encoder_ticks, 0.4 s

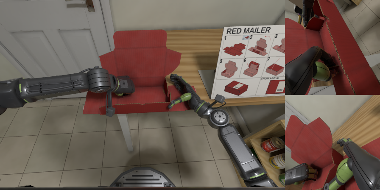R joints -3 28 -12 106 99 -26 16, 462 -112 862, 18 98 -6, 98 -18 0, 96, tips 14 -37 105, 21 130 107, 4 131 108, -13 131 104, -30 124 84. L joints 70 40 -90 113 44 -58 1, 475 91 818, 38 30 -87, -33 93 17, 0, tips 14 -36 124, 22 -49 122, 5 -51 123, -10 -43 56, -22 -42 51. Torso joints 374. Base. Head 0 54. Camera 92 -2 1333, 59 0 -81, 0 -100 0
2010,2369,1911,3255,3171,1754,2234,96,14,-37,105,21,130,107,4,131,108,-13,131,104,-30,124,84,2850,2505,1027,3335,2547,1382,2059,0,14,-36,124,22,-49,122,5,-51,123,-10,-43,56,-22,-42,51,374,0,0,2048,2048,2664

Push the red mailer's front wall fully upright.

2085,2355,1903,3173,3251,1625,2162,96,18,-35,107,21,130,107,4,130,108,-13,131,104,-30,125,83,2839,2505,1018,3324,2545,1390,2054,0,17,-52,119,22,-49,122,5,-51,123,-10,-43,56,-22,-42,51,373,0,0,2048,2048,2663
